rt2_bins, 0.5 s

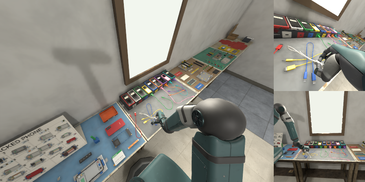R 313 386 71, -14 23 -96, 83 55 1, 0, tips 17 36 106, 20 55 108, 6 44 63. Base. Head 52 50. Camera -12 234 825, 40 51 -77, 79 -62 0

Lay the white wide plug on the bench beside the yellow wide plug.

0 128 128 128 128 128 128 254 128 128 128 128 128 128 128 128 128 36 128 127 128 128
